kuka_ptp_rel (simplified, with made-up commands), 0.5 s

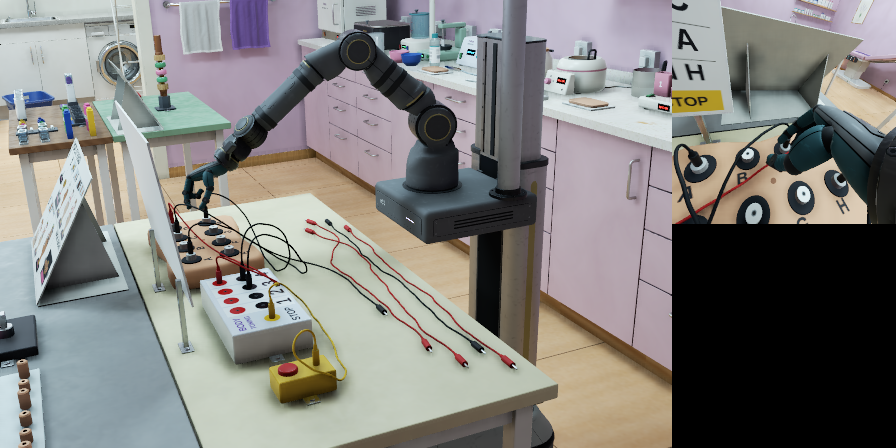R joints 14 37 2 93 68 7 -27, 644 -73 900, 34 43 -84, 77 -63 -1, 11, tips 13 23 104, 13 56 105, 5 37 63. Torso joints 520. Base. Camera 937 1651 1456, -33 -88 -34, -93 36 -4

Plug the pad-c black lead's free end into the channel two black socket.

PTP_REL {A1 -22.82, A2 -13.96, A3 -5.20, A4 21.21, A5 -5.40, A6 -13.34, A7 14.12}
SET_middle({middle_x 0.2, middle_y -0.1, middle_z -1.1})
